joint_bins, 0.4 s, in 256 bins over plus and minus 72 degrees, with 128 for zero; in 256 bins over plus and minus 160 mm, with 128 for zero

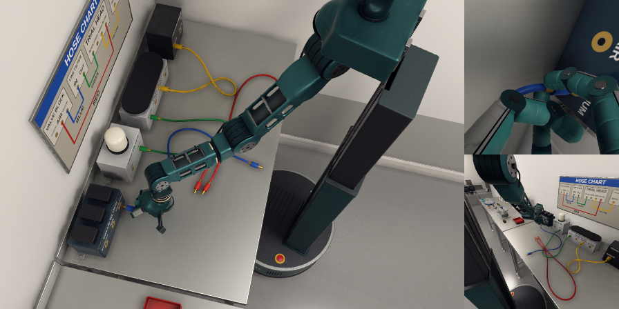R joints -55 36 51 13 -84 39, 420 465 47, 51 30 -81, 83 8 55, 19, tips 0 29 104, 10 6 148, -11 6 149. Torso joints 838. Base. Camera 5 755 1440, 16 -40 -90, -88 -47 5

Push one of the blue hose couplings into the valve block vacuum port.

129 132 119 128 132 126 7 128 128 128 128 128 128 128 128 128 128 128 128 128
